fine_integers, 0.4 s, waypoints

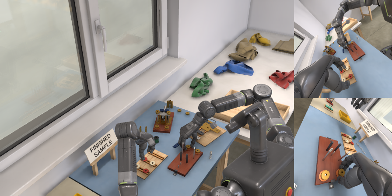R 474 -48 35, 0 1 -100, 36 93 1, 22, tips 15 28 125, 24 65 125, 7 65 125, -10 40 66, -21 39 60. L 452 255 190, 0 0 -100, -25 97 0, 39, tips 15 -20 125, 24 -74 125, 7 -74 126, -10 -40 66, -22 -39 59. Base. Camera -361 931 1167, 64 -54 -54, -67 -75 -4
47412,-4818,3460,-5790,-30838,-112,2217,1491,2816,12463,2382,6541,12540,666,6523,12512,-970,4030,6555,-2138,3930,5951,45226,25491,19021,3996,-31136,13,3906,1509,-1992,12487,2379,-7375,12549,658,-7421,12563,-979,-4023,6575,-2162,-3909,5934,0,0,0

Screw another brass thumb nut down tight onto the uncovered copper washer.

47322,-4854,3461,-8296,-30317,-67,298,1654,4361,12007,2274,5888,12333,615,5924,12300,-970,4028,6258,-2093,3931,5647,45122,25519,19092,3995,-31122,-14,3924,1494,-1994,12498,2376,-7380,12547,655,-7426,12559,-982,-4012,6518,-2153,-3926,5954,4,-3,0
